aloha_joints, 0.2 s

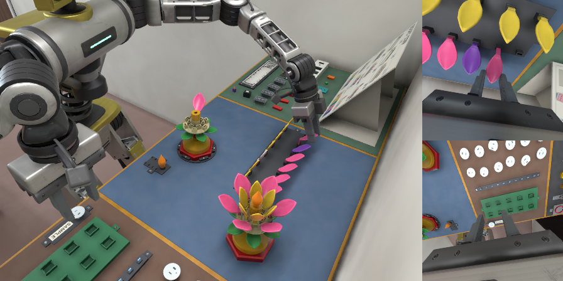R joints 111 84 -89 129 -74 105 59, 300 -330 237, 0 0 -100, -21 -98 0, 38. L joints 91 33 -109 68 -94 51 27, 632 214 68, 40 -9 -91, 21 98 0, 30. Torso joints 394. Base. Camera 607 -522 633, -28 69 -66, 92 39 1
[1.580, 0.580, -1.903, 1.193, -1.635, 0.886, 0.476, 0.27, 1.933, 1.473, -1.554, 2.245, -1.299, 1.841, 1.022, 0.35, 0.394, 0.000, 0.000, 0.000]

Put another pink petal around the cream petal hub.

[1.678, 0.629, -1.908, 1.341, -1.672, 0.974, 0.640, 0.26, 1.933, 1.474, -1.553, 2.246, -1.299, 1.841, 1.022, 0.35, 0.394, 0.000, 0.000, 0.000]
